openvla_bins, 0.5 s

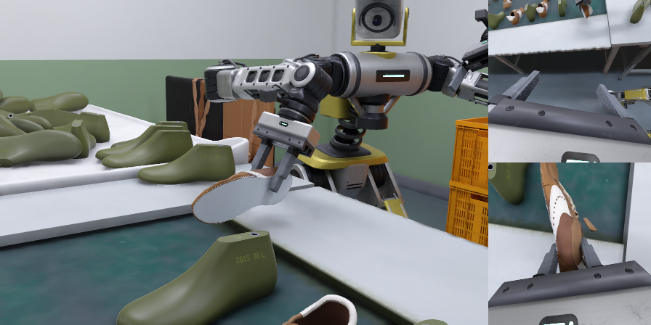R 36 33 933, -44 89 -14, -77 -29 56, 41. L 539 -197 1192, -55 73 -41, -44 16 88, 110. Camera 324, 1 -97 -22

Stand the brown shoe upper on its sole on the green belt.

77 145 104 169 100 184 83 128 128 128 128 128 128 255
